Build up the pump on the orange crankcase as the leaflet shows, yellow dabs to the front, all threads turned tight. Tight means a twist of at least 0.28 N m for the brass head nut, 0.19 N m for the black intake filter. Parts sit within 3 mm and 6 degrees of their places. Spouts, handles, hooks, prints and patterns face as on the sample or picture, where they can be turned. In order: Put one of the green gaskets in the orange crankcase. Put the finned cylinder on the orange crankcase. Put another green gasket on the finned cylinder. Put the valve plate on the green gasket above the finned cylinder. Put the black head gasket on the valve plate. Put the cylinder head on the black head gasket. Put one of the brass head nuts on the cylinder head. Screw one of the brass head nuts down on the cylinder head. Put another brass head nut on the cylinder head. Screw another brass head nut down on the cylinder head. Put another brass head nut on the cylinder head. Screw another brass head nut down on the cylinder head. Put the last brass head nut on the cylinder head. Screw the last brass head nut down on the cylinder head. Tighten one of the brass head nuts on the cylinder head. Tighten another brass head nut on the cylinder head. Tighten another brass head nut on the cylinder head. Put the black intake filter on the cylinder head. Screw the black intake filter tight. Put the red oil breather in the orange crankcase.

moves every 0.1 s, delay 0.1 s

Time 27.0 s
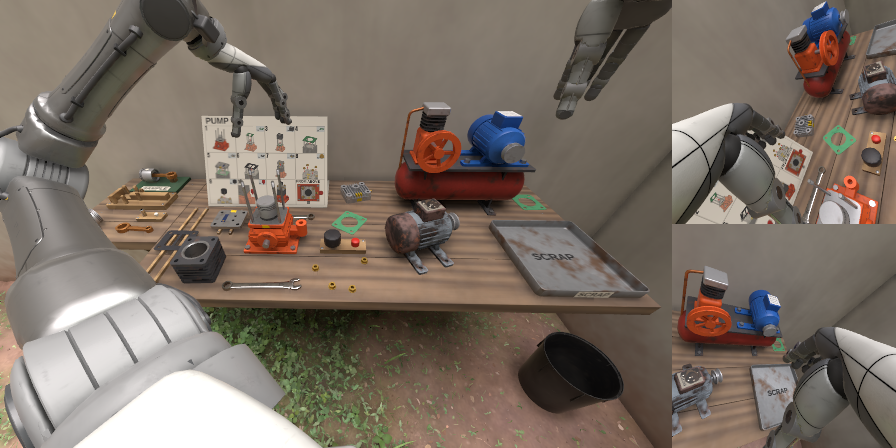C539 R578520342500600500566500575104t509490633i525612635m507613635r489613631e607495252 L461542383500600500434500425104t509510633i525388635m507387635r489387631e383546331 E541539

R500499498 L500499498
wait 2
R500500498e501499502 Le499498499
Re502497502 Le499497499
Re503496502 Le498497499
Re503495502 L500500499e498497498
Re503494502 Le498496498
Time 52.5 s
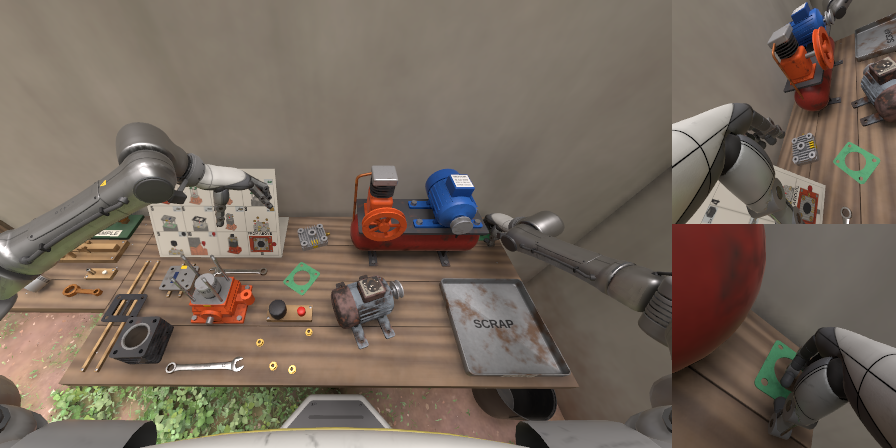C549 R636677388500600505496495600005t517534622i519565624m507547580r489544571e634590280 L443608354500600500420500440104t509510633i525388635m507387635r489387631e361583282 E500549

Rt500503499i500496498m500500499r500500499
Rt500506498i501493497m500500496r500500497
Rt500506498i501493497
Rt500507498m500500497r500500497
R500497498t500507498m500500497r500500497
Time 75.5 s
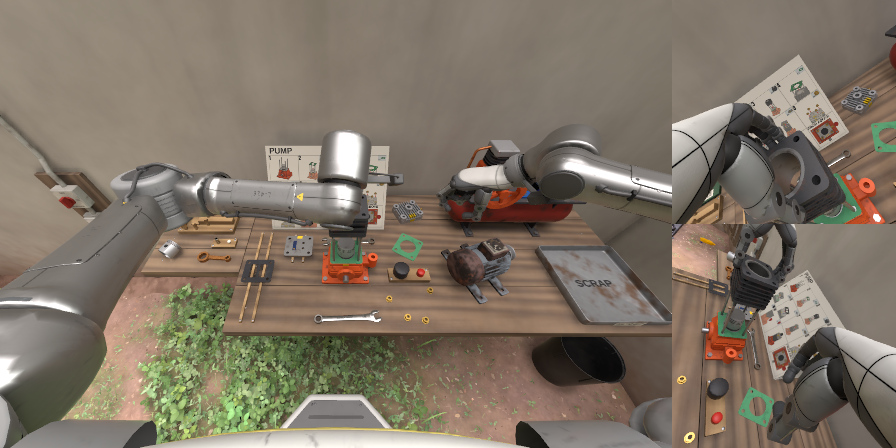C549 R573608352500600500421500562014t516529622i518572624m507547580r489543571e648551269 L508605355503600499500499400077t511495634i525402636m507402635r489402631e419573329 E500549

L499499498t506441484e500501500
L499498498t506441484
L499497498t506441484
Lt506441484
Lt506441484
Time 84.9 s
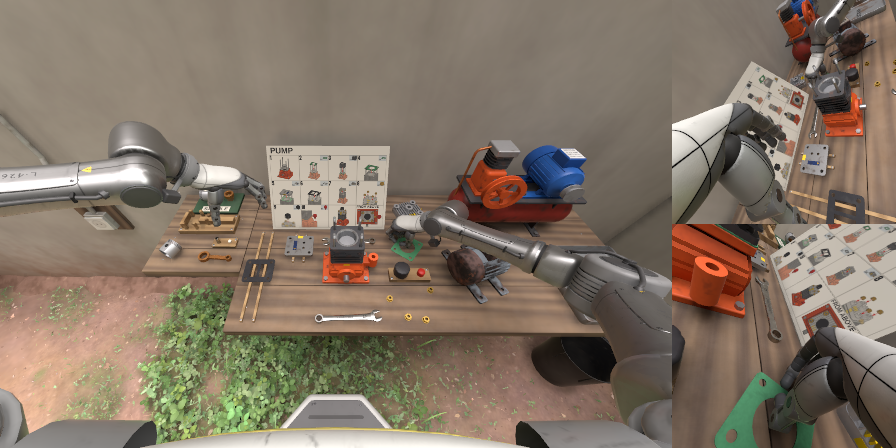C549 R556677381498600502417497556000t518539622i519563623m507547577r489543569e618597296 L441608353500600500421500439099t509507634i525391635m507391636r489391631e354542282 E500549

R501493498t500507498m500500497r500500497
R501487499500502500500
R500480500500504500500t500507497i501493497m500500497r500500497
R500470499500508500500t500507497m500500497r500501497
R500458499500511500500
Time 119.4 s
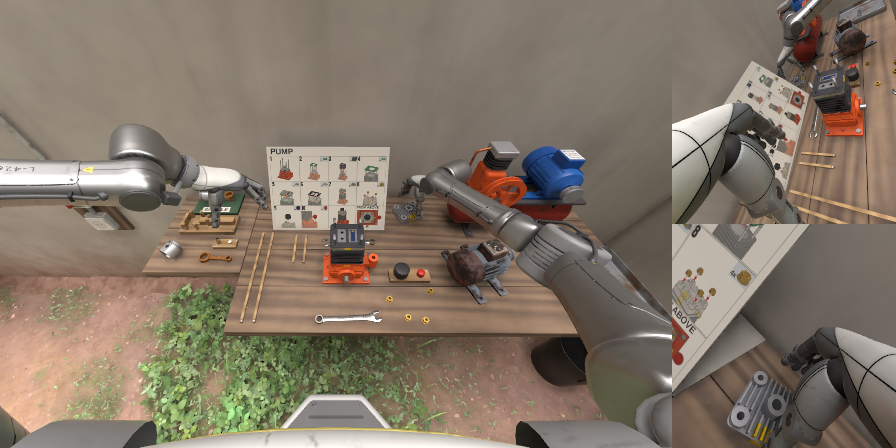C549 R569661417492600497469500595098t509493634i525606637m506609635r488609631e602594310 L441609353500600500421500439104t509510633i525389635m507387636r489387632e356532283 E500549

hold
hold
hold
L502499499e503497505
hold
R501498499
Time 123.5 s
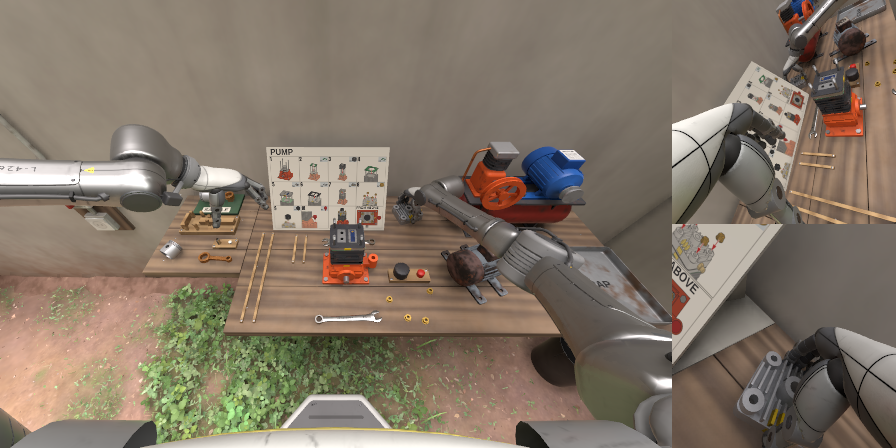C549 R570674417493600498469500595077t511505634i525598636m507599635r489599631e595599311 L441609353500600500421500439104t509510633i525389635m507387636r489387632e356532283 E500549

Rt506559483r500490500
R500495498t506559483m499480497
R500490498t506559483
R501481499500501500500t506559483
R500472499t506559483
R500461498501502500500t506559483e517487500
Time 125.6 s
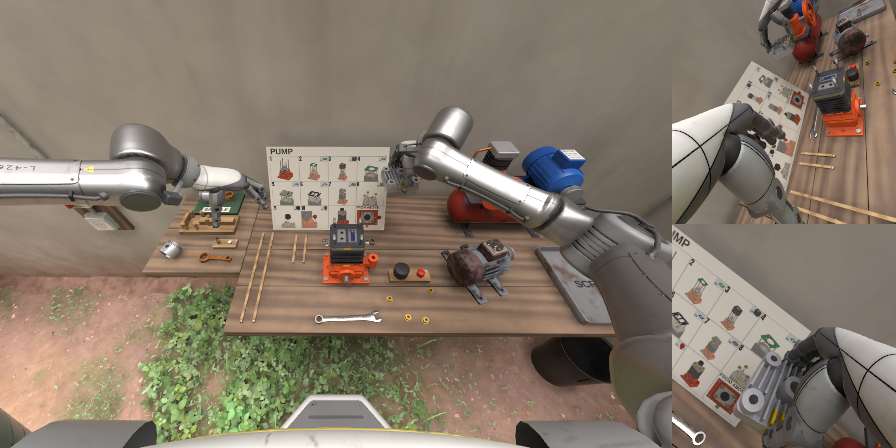C549 R544612391492600500488499599077t511505634i525598636m506599635r489599631e615584307 L441609353500600500421500439104t509510633i525389635m507387636r489387632e356531283 E500549

R459496459499503500500t505559484r501490500
R459497459499503500500t505559484
R459498460499503500500t505559484
R459498460499504500500t505559484
R461500461499504500500t505559484
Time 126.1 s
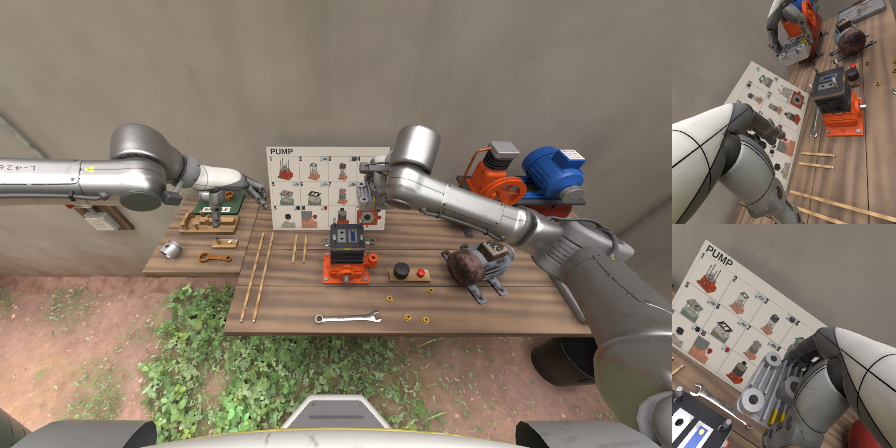C549 R523611372492600501495499600077t511505634i526598636m507599635r489599631e606590310 L441609353500600500421500439104t509510633i525389635m507387636r489387632e357531283 E500549

R463502463499503500500t505559484e469511510
R471506471500502500500t505559484e474510507
R481509481t505559484r500490500e483509503
R491509489499501500500t505559484e491507500
Rt505559484
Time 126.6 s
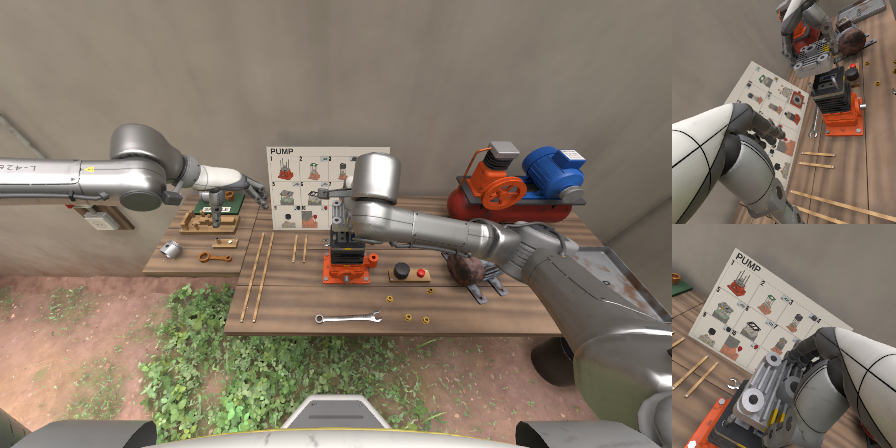C549 R507614356492600501500499600077t511505634i526598636m507599635r489599631e593596314 L441609353500600500421500439104t509510633i525389635m507387636r489387632e357531283 E500549

Rt505559484
Rt505559484
Rt505559484
Rt505559484
Rt505559484
R501498500t505559484
Rt505559484
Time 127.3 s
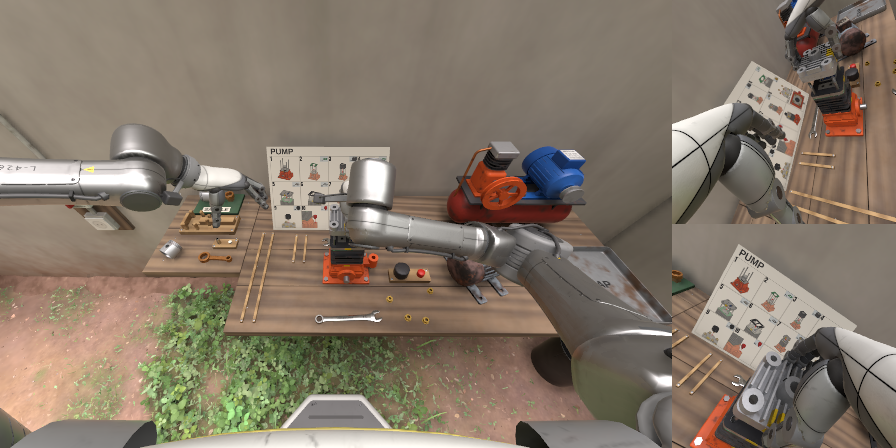C549 R506616355492600500501500600077t511505634i526598636m507599635r489599631e592597314 L441609353500600500421500439104t509510633i525389635m507387636r489387632e357532283 E500549

Rt505559484
Rt505559484
Rt505559484
Rt505559484
R502502498t505559484
R502506498t505559484
R502507498t505559484
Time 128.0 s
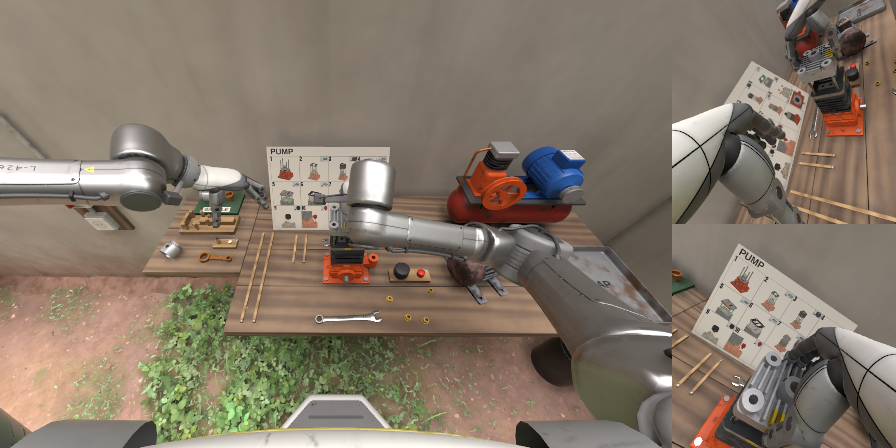C549 R506617355492600500501500600077t511505634i526598636m507599635r489599631e592598313 L441609353500600500421500439104t509510633i525389635m507387636r489387632e357532283 E500549

R502505499t505559484
R501504499t505559484
R501503499t505559484
R501503498t505559484
R501503499t505559484
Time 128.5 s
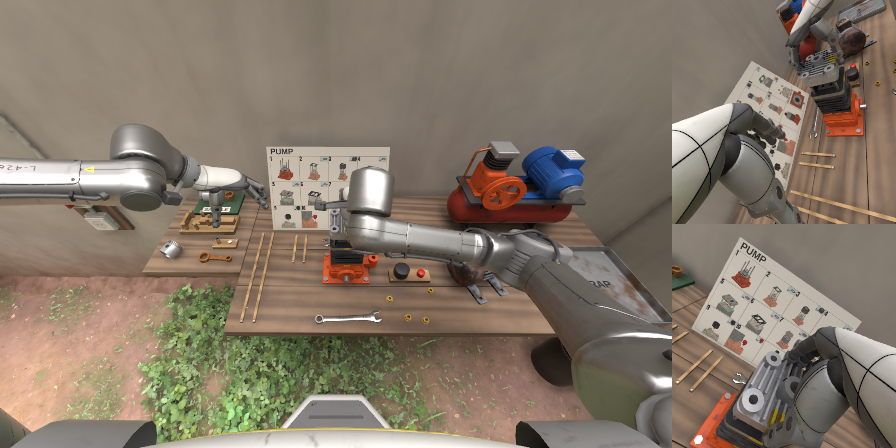C549 R506620355492600500501500600077t511505634i526598636m507599635r489599631e592600312 L441609353500600500421500439104t509510633i525389635m507387636r489387632e357532283 E500549

R501501499t505559484
Rt505559484
Rt505559484
Rt505559484
R501498499t505559484
R501504499501499500500t505559484
R501510499t505559484
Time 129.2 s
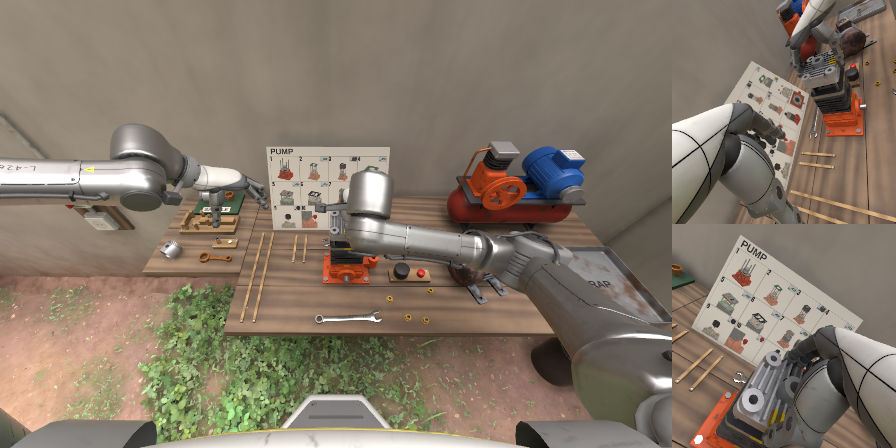C549 R506622356492600500501500600077t511505634i526598636m507599635r489599631e593600311 L441609353500600500421500439104t509510633i525389635m507387636r489387632e357532283 E500549

R501512498t505559484
R501511498t505559484
R501508499t505559484
R501506499t505559484
Rt505559484
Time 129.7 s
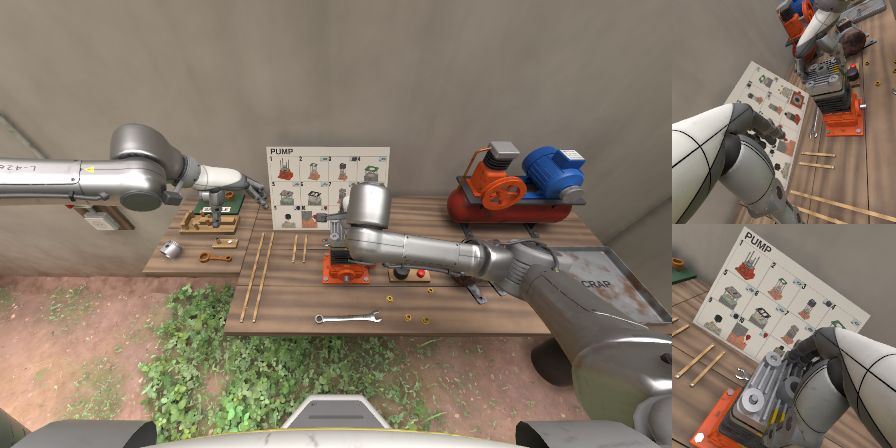C549 R506628356492600501500499600077t511505634i526598636m507599635r489599631e593603309 L441609353500600500421500439104t509510633i525389635m507387636r489387632e357532283 E500549

Rt505559484
Rt505559484
Rt505559484
R501499499t503546492i498474498m500485499r500492500
Rt500516500i499491501m500495500r500497500
Rt500499500i500501500m500501500r500501500
hold
R501498498i500501500m500501500r500501500
R501492498t500501500i500501500m500501500r500501500
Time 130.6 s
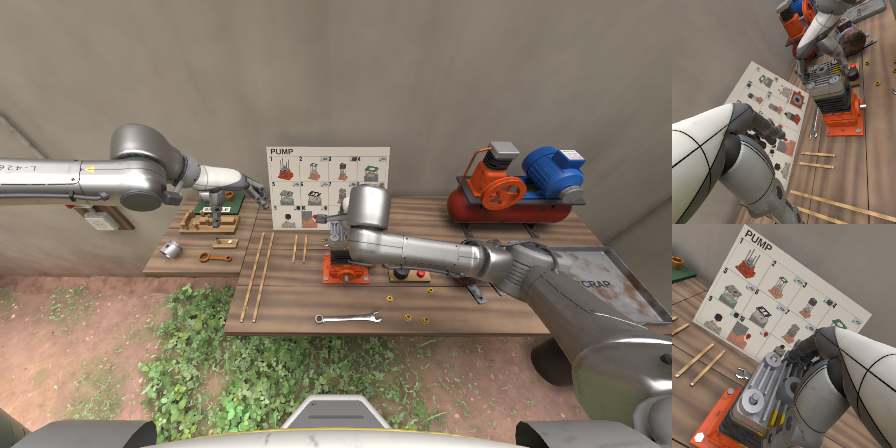C549 R506629356492600500500500600082t511502634i526600636m507600635r489600631e593604308 L441609353500600500421500439104t509510633i525389635m507387636r489387632e357532283 E500549

R501485499t500499500i500503500m500503500r500503500
R501478499t500497499i500507500m500507500r500507500e499488509
R501475499t499494499i500510500m500509500r500509500
R501478499t499492499i499508499m500509500r500509500
R501484499t499493500r500506500
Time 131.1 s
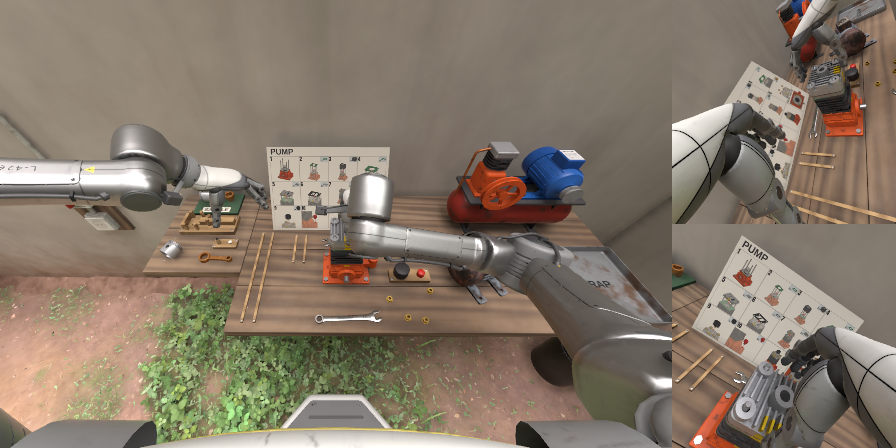C549 R506621356492600501500499600092t510499633i526608636m507607636r489607631e593600311 L441609353500600500421500439104t509510633i525389635m507387636r489387632e357532284 E500549

R501490499
Rt500500501i500501500
hold
Rr500499500
Rm500499500
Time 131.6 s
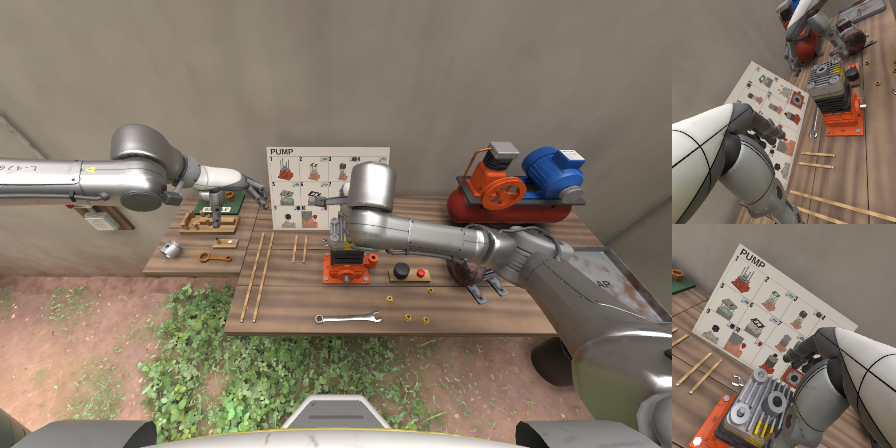C549 R506617355492600501500499600103t509493633i525613635m507612635r489613631e592598313 L441609353500600500421500439104t509510633i525389635m507387636r489387632e357532284 E500549

Ri499500500m499492500r500497500
Rt500499500i496500500m498468494r499479500
Rt499497500i493500500m499445472r499446484
Ri493500499m500449454r500438457
Rt500498500i498500500m500470456r501458443
Ri498502499m500491477r502486458
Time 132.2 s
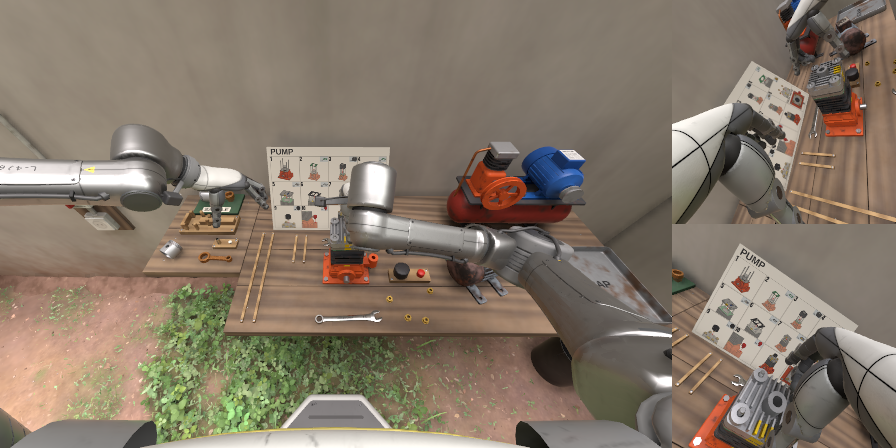C549 R506617355492600501500499600077t509491633i519610635m506557608r488558614e592598313 L441609353500600500421500439104t509510633i525389635m507387636r489387632e357532284 E500549

Rm501497490
Ri498502499m501499495r500500495
R503500499500499500500t500501500i499499500
R512500499500494500500t501505501i500496500
R523500498500488500500t501508501i500493500
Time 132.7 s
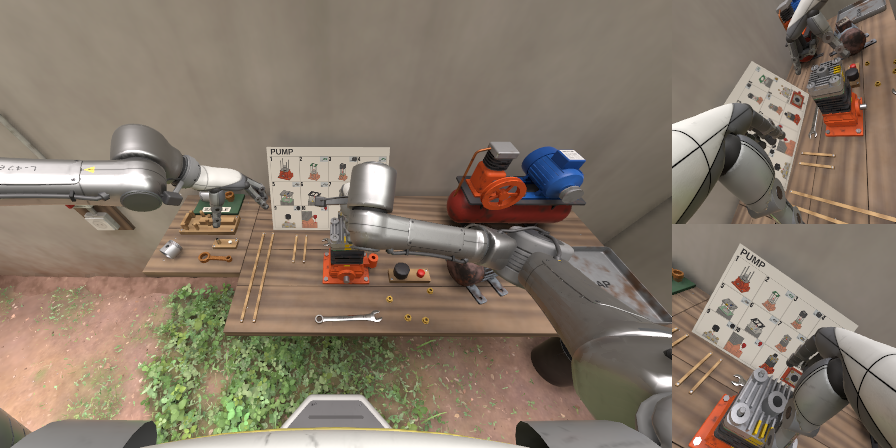C549 R507617355492600501499499600071t509490633i516609635m507547581r489544572e593598313 L441609353500600500421500439104t509510633i525389635m507387636r489387632e357532284 E500549

R536501497500481499500t502510501i500493499
R545502496500476499500
R551504492500472499500i500494499e567473464
R552504487501470499500t501502498i500493496e566468458
R548503478501469499500t501506499i500490493
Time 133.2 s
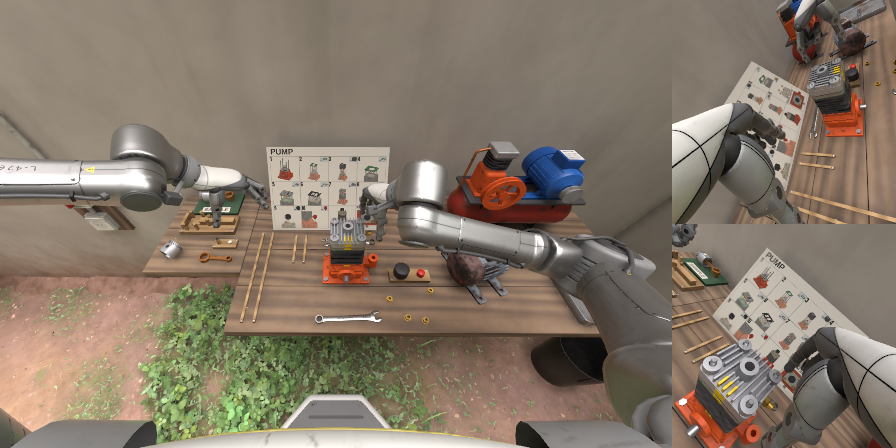C549 R524619354495600498466500594054t511502634i517597635m507547581r489543571e617591301 L441609353500600500421500439104t509510633i525389635m507387636r489387632e357532283 E500549

R540505468501469499500t502509496i500490490
R525512460501469499500t502510493i500491492
R511521457501469499500t502510490i500491495
R502534464500469499500t503509492i501490499
R500545474500470499500t502510495i501494500
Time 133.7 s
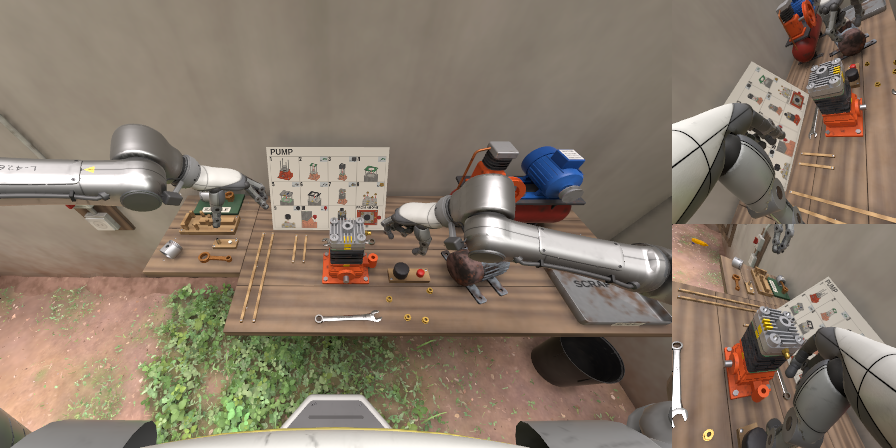C549 R540624338498600499422499562033t513515627i517581624m507547581r489543571e639577281 L441609354500600500421500439104t509510633i525389635m507387636r489387632e356532284 E500549

R500551483501471499500t502508498i501495500
R500553489501474500500t501506500
R500553493500482500500t501504500
R500552495500491500500t499495501
R500549496t500505498i501490497m500500498r500500498
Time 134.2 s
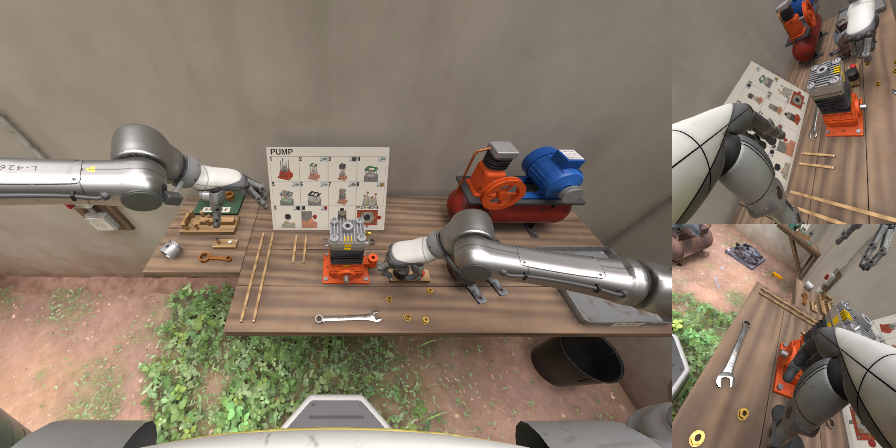C549 R541649330500600500402500521018t516526622i518573624m507547581r489543571e638581280 L441609354500600500421500439104t509510633i525389635m507387636r489387632e356532284 E500549

R500544497t500502500i499500500m500500499r501500500
R499533499t500506499i500497499
R500523500t500501500i499505501m500500501r500500501
R500511499t500501500
R500503499
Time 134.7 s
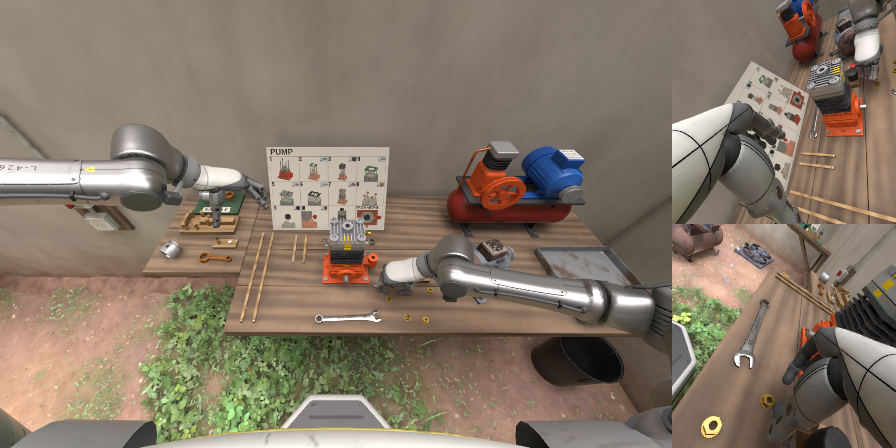C549 R540669329500600500402500519013t516529622i518570623m507547580r490543571e634592279 L441609354500600500421500439104t509510633i525389635m507387636r489387632e356532284 E500549

hold
hold
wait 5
R500504499500503500500
R499509499500507500500
R499513499500508500500
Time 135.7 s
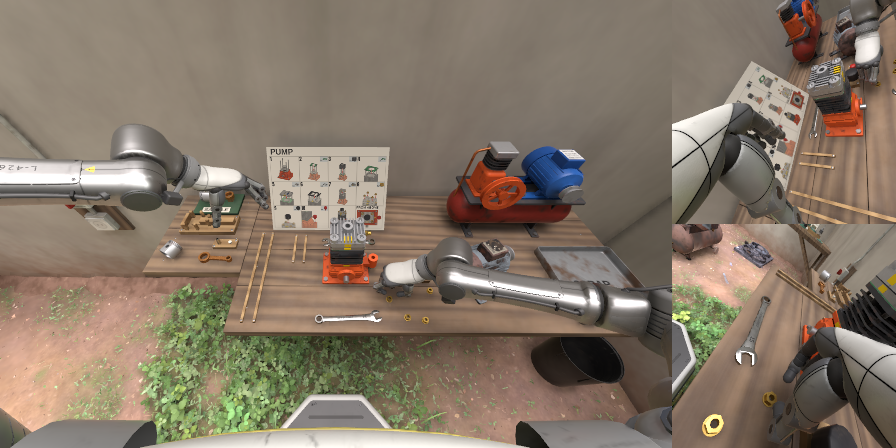C549 R540671329500600500402500520015t516529622i518573623m507547580r489543571e633594278 L441609354500600500421500439104t509510633i525389635m507387636r489387632e357532284 E500549

R500513498501506500500
R500512498501504500500
R500510499
R500506500
R500502500
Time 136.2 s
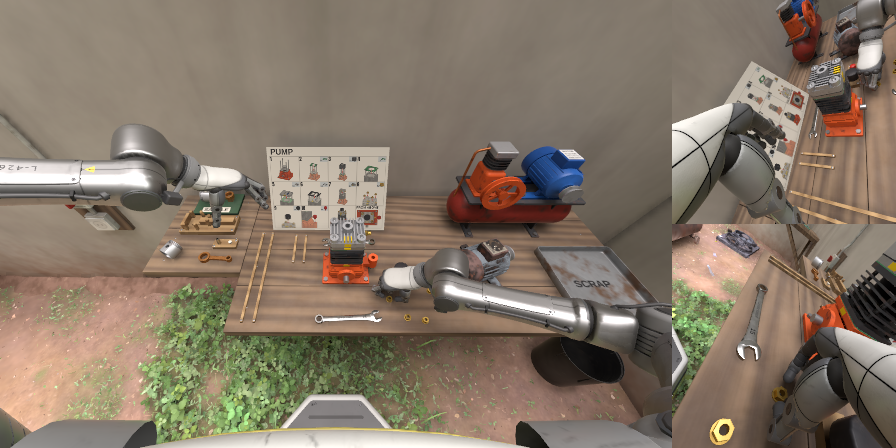C549 R540677329500600500404500529015t516529622i518573623m507547580r489543571e631600274 L441609354500600500421500439104t509510633i525389635m507387636r489387632e356532284 E500549

hold
hold
Rt500503500i500498501
Rt501504500i501496501
Rt501504500
Rt501504500i501495500
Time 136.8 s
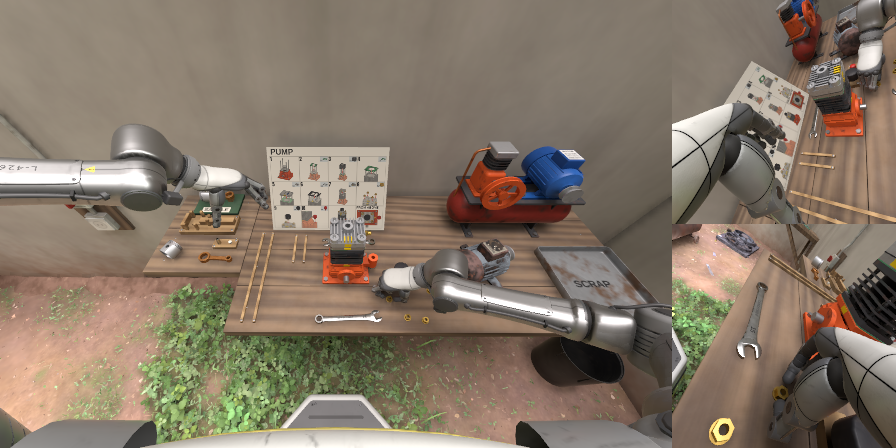C549 R540678330500600501404500529011t517532622i518570624m507547580r489543571e631601274 L441609354500600500421500439104t509510633i525389635m507387636r489387632e357532284 E500549

Rt501504500i500495500
Rt501504500i500495500
Rt501504500i500496500
Rt500501500i500498500
Rt500502499i500498499
Rt500505498i501495497m500500497r500500497
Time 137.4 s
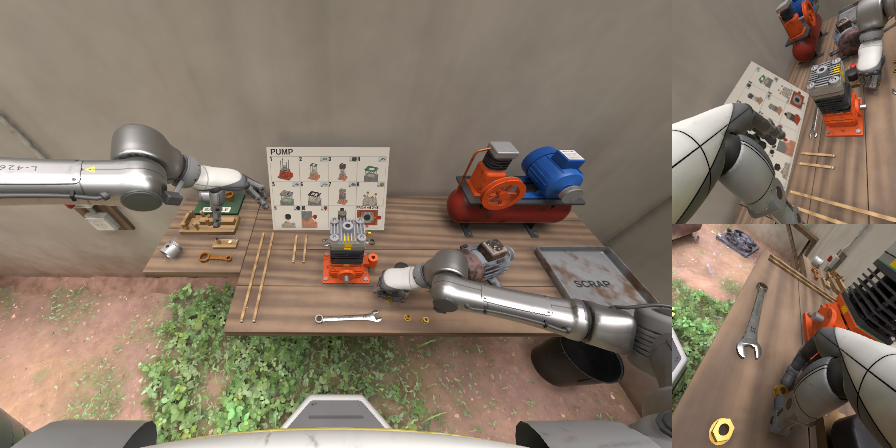C549 R540678330500600501404500529003t517536622i519565624m507547580r489543571e631601274 L441609354500600500421500439104t509510633i525389635m507387636r489387632e357532284 E500549

Rt500507498i501493497
Rt500507498m500500496r500500497
R501497499t500507498m500500497r500500497
R501493499500499500500t500507498m500500497r500500497
R500487499500496500500t500507498m500500497r500500497
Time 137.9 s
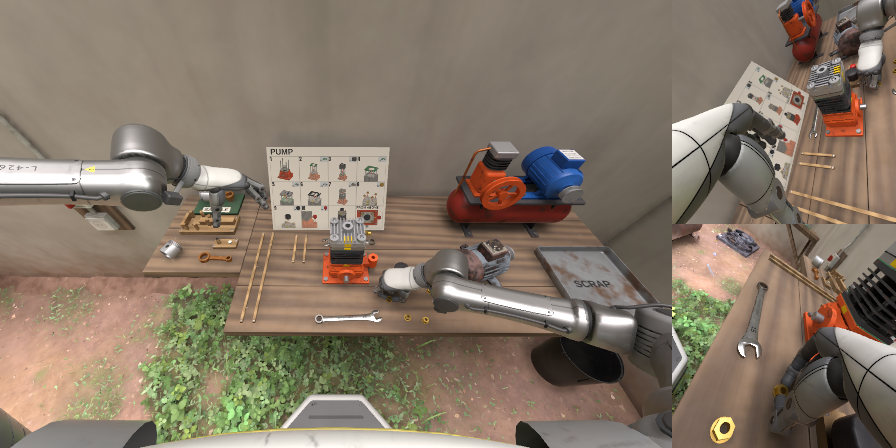C549 R540677329500600500404500529003t517537622i519565623m507547575r489544567e631600274 L441609354500600500421500439104t509510633i525389635m507387636r489387632e357532284 E500549

R499482499500490500500t500507498m500500497r500501497
R498475500500483500500
R497466502500475500500t500507497m500500497r500501497
R495459504499470499500
R492454506499466499500t500507498m500500497r500501498
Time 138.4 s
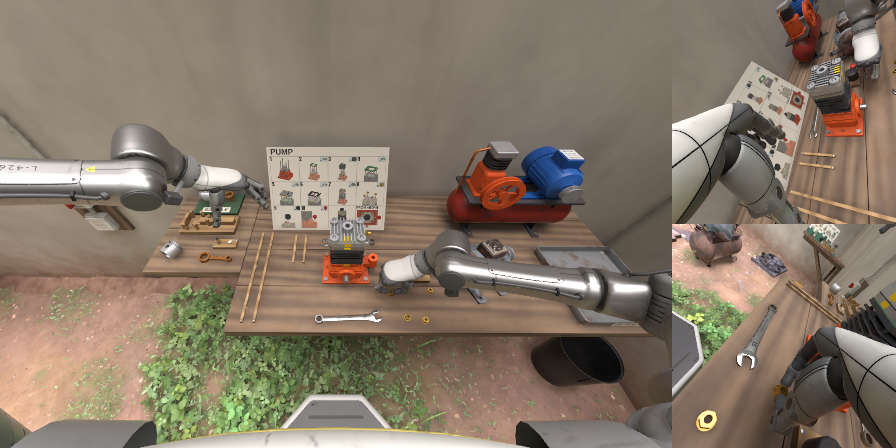C549 R539665330500600501400500502003t517537622i519565623m507547571r489545562e633589283 L441609354500600500421500439104t509510633i525389635m507387636r489387632e356532284 E500549

R488452508499464500500
R486452509499464500500t500507498m500501498r500501499
R484453510499464500500
R482454512499464500500
R481455514499463499500
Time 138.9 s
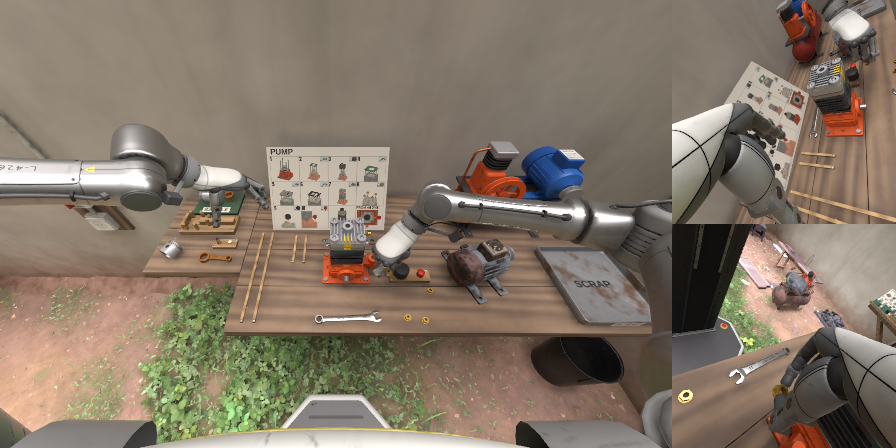C549 R533642335500600502418501443003t517537622i519565623m507548568r489546561e625572303 L441609353500600500421500439104t509510633i525389635m507387636r489387632e357532284 E500549

R480457514499464499500
R478458515499464499500
R477460516499464499500
R477462516499465499500
R478465516500468499500
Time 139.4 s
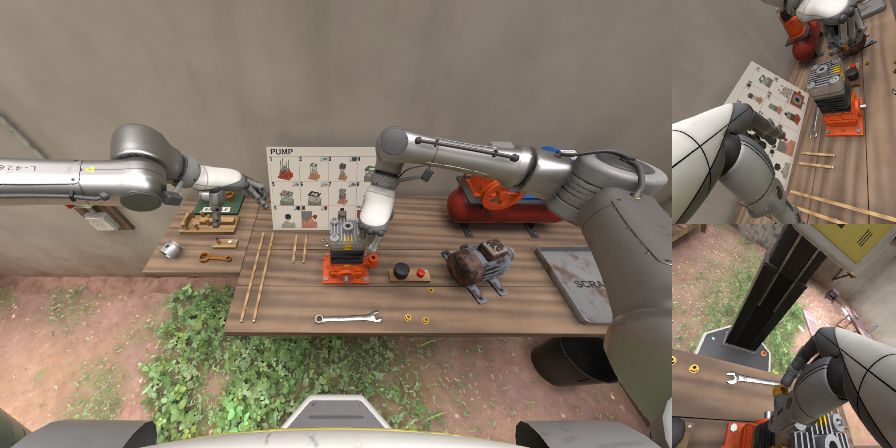C549 R523622343500600500467500406003t517537622i519565623m507548568r489546561e604563321 L441609353500600500421500439104t509510633i525389635m507387636r489387632e357532283 E500549

R481471513500473499500e456478520
R487478509500480499500e465473515
R493486505500488500500t500507497m500501500r500501500e478477509
R498494502500495500500t500507497
Rt500507497
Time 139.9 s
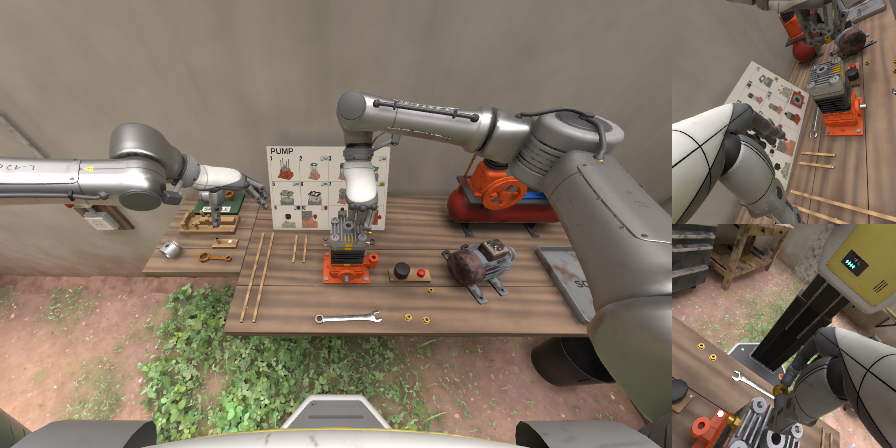C549 R516610348500600500503500400003t517537622i519565623m507549568r489546561e586551330 L441608353500600500421500439104t509510633i525389635m507387636r489387632e357531283 E500549

Rt500507498
Rt500507498
Rt500507498
Rt500507497
R501499498t500507497
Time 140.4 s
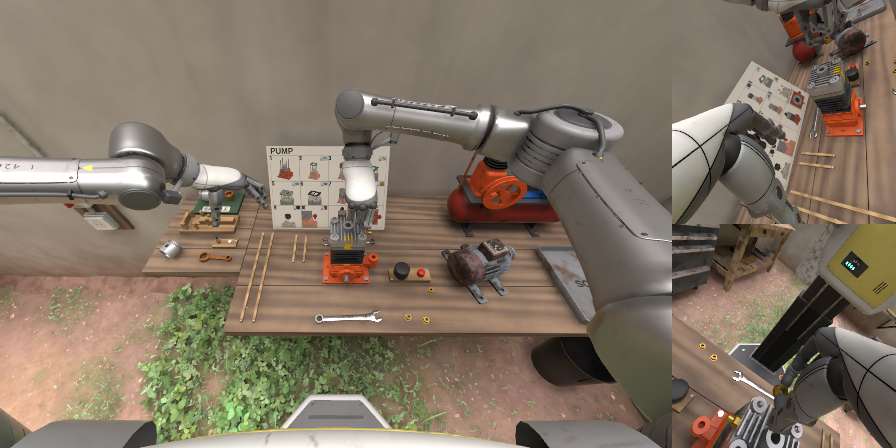C549 R516610348500600500503500400004t517537622i519565623m507549568r489547561e585550331 L441608353500600500421500439104t509510633i525389635m507387636r489387632e357531283 E500549

Rt500507497
Rt500507498
Rt500507498
Rt500507498
R501500499t500507497
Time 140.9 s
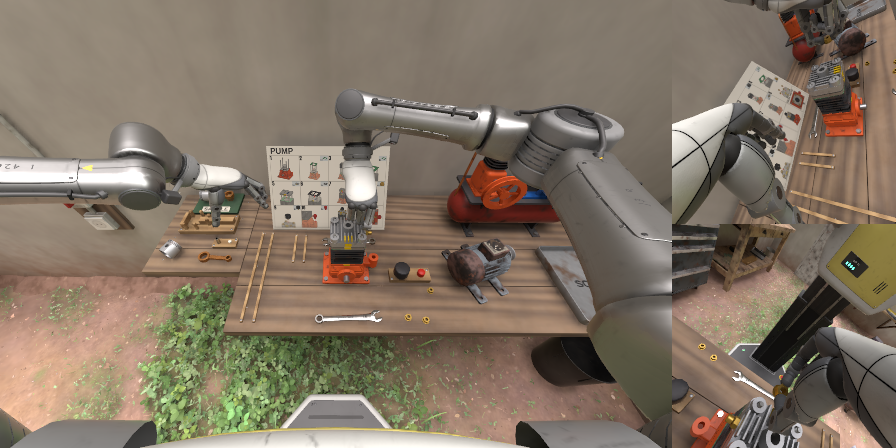C549 R516610348500600500503500400004t517537622i519565623m507549568r489547561e585550331 L441608353500600500421500439104t509510633i525389635m507387636r489387632e357531283 E500549

Rt500507497e498501500 L501500499e501499504
Rt500507497 Le501498505
R501500499t500507498e498497500 Le502496506
R501501498t500507498e497496500 Le502495506
Rt500507498e497494500 L501500498e502494506
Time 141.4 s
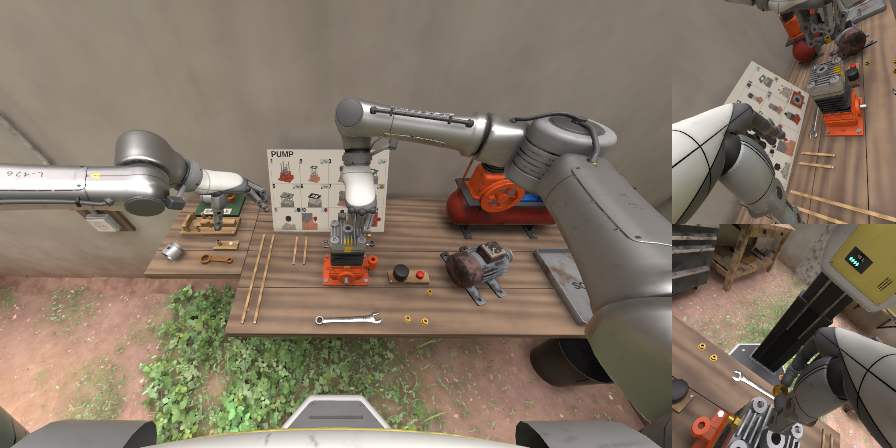C549 R516614348500600500503500400004t517537622i519565623m507549568r489547561e584553331 L441612353500600500421500439104t509510633i525389635m507387636r489387632e357534284 E500549

Rt500507497e497493500 Le501493506
Rt500507497e497493500 Le502494507
Rt500507497e497492499 L501499499e502494506
R501499499t500507498e497494499 Le502496506
Rt500507498e497495500 L502498499e501497505
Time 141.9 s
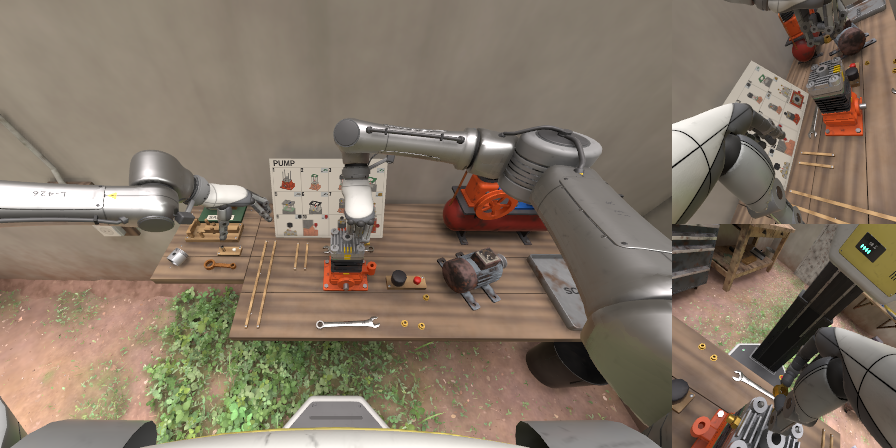C549 R516624348500600500503500400004t517537622i519565623m507549568r489547561e584559330 L441622353500600500421500439104t509510633i525389635m507387636r489387632e357540286 E500549

R501498499t499507498e497496500 Le502498504
Rt499507497
Rt499507497
Rt499507497
R501499498t499507498
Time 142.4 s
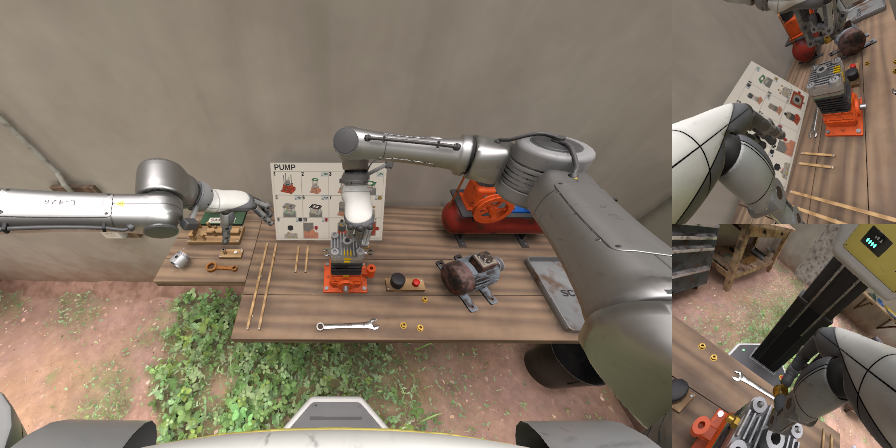C549 R516627348500600500503500400004t517537622i519565623m507549568r489547561e583560330 L441625353500600500421500439104t509510633i525389635m507387636r489387632e357542286 E500549

Rt499507498
Rt499507498
R502507499t499507497
R502516499500500499500t499507497
R502521499t499507497
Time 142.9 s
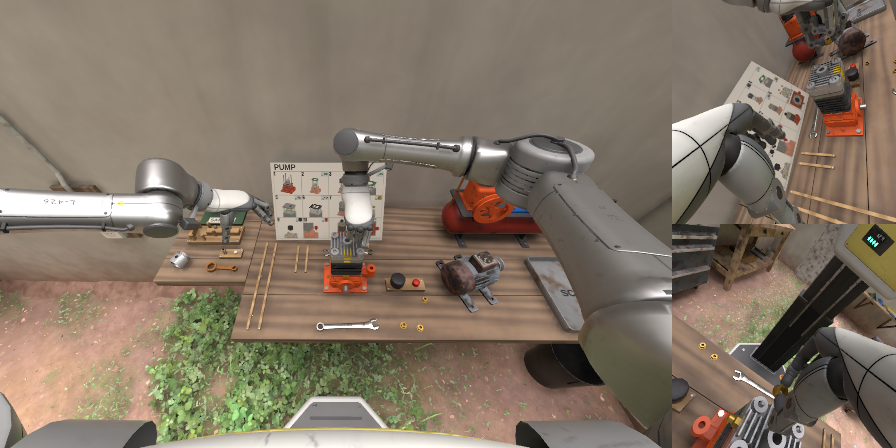C549 R516629348500600500503500400004t517537622i519565623m507549568r489547561e583561330 L441625353500600500421500439104t509510633i525389635m507387636r489387632e357541286 E500549

R501518499t499507498
R501511499t499507498
R501504498t499507498
Rt499507497
Rt499507497
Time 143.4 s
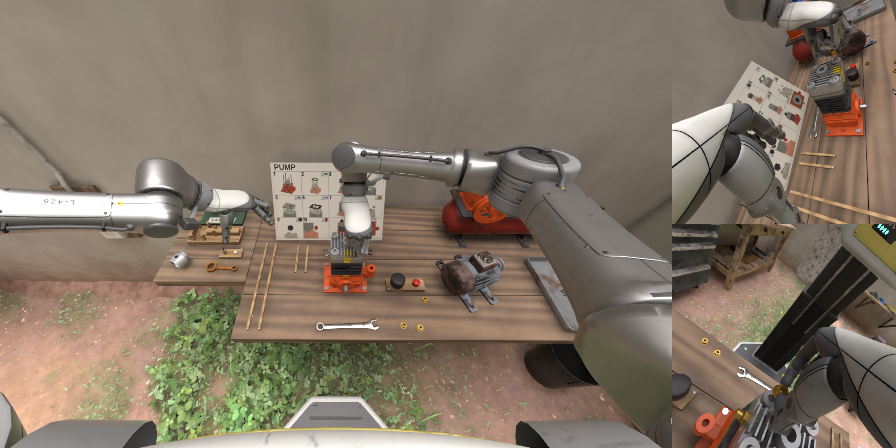C549 R516635348501600500503500400004t517537622i519565623m507549568r489547561e582566329 L441625353500600500421500439104t509510633i525389635m507387636r489387632e357541286 E500549

R501500499t500508497i502492497
R501503499t500513495i502487494m500499501r500499501
R501506499t501518493i504482491r500499500
R501507499t501518493
R501506500t501516494i500484492m500501499r500501499
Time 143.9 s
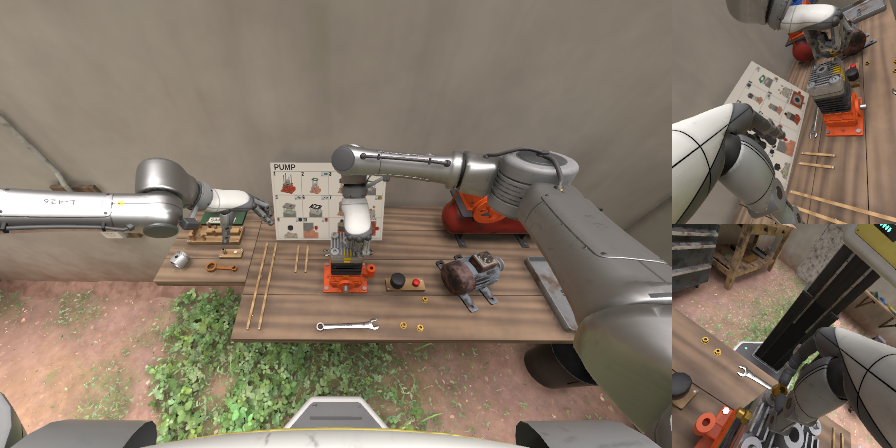C549 R516637348501600500503500400002t517537622i526563624m507548569r489546561e582567329 L441625353500600500421500439104t509510633i525389635m507387636r489387632e357541286 E500549

R501504499t501517493
R501502499t502517493i493485492
R501502499t502517493i501484492
R501502499t502518493
R501502499t502518492i503482490
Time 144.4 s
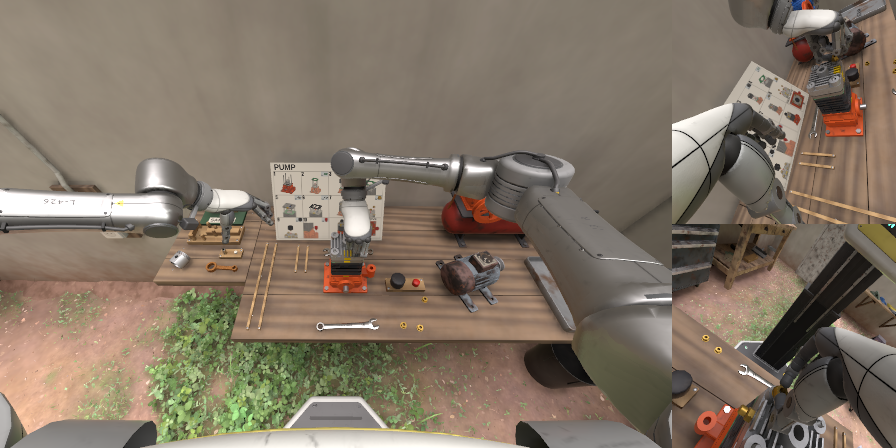C549 R516639348501600500503500400001t518539621i520564624m507549568r489547560e581568329 L441625353500600500421500439104t509510633i525389635m507387636r489387632e357541287 E500549

Rt502518493
Rt502518493
Rt503518493i497482490
hold
R502501499500505499500
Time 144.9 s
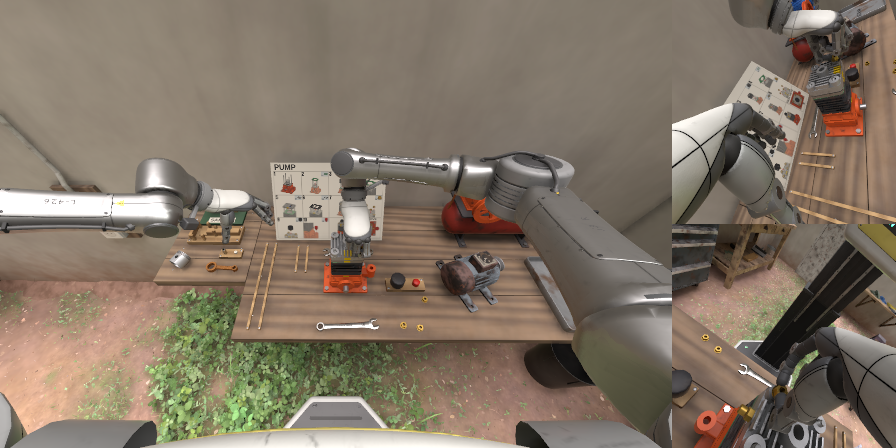C549 R516639348501600500503500400001t518539621i521563623m507549568r489547560e581568329 L441625353500600500421500439104t509510633i525389635m507387636r489387632e357542287 E500549

R501501499500513499500
R502501500500528500500e519501494
R502502500501544501500
R503502500501554501500
R503502500501556500500e547502479
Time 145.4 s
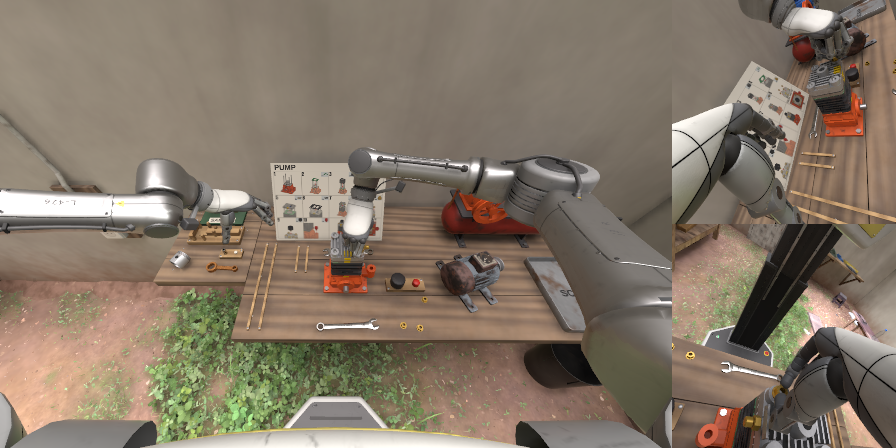C549 R516639349502600501458502409001t518538622i519563623m507549568r489547560e590569327 L441625353500600500421500439104t509510633i525389635m507387636r489387632e357542287 E500549

R503502500500557500500
R504502500501557501500
R504502500501556501500
R504502499501554501500 L501499499
R504502498501554501500e527531469
